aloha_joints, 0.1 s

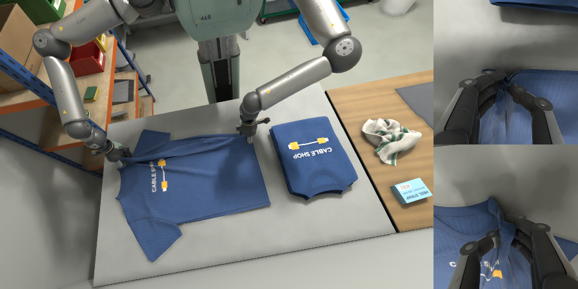R joints 50 81 -84 87 -55 -4 -85, 383 -569 839, 2 0 -100, -100 1 -2, 3, tips 0 -8 143, 23 7 145, 0 12 146, -23 9 145. L joints 74 16 -111 101 -67 -20 -7, 398 37 841, 2 0 -100, 100 -2 2, 6, tips 0 9 142, 23 -10 145, 0 -14 146, -23 -12 146. Torso joints 849. Base. Camera 817 -101 1709, -43 -1 -90, 18 98 -10
[1.299, 0.275, -1.945, 1.761, -1.166, -0.357, -0.122, 0.05, 0.000, 0.009, 0.142, 0.023, -0.010, 0.145, 0.000, -0.014, 0.146, -0.023, -0.012, 0.146, 0.872, 1.405, -1.462, 1.516, -0.961, -0.077, -1.485, 0.02, 0.000, -0.008, 0.143, 0.023, 0.007, 0.145, 0.000, 0.012, 0.146, -0.023, 0.009, 0.145, 0.849, 0.000, 0.000, 0.000]

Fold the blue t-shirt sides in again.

[1.330, 0.281, -1.924, 1.789, -1.199, -0.344, -0.097, 0.00, 0.000, 0.004, 0.140, 0.023, -0.009, 0.145, 0.000, -0.009, 0.145, -0.023, -0.009, 0.144, 0.900, 1.419, -1.438, 1.534, -1.010, -0.078, -1.479, 0.00, 0.000, -0.004, 0.141, 0.023, 0.005, 0.145, 0.000, 0.006, 0.144, -0.023, 0.006, 0.144, 0.849, 0.000, 0.000, 0.000]
